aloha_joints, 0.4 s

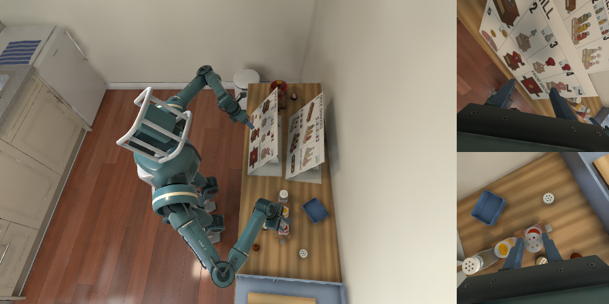R joints 61 65 -68 116 -127 86 79, 474 -332 955, 37 -21 -90, -49 -87 1, 37. L joints 85 49 -65 129 -104 98 103, 419 160 1103, 42 -7 -90, 41 -87 27, 70. Torso joints 431. Base. Camera 296 -589 2192, 0 49 -87, 98 -18 -10
[1.475, 0.864, -1.139, 2.255, -1.810, 1.716, 1.801, 0.63, 1.073, 1.129, -1.192, 2.027, -2.223, 1.507, 1.371, 0.34, 0.431, 0.000, 0.000, 0.000]

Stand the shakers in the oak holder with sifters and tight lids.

[1.475, 0.863, -1.140, 2.253, -1.811, 1.716, 1.800, 0.63, 1.044, 1.113, -1.204, 1.964, -2.255, 1.451, 1.348, 0.00, 0.431, 0.000, 0.000, 0.000]
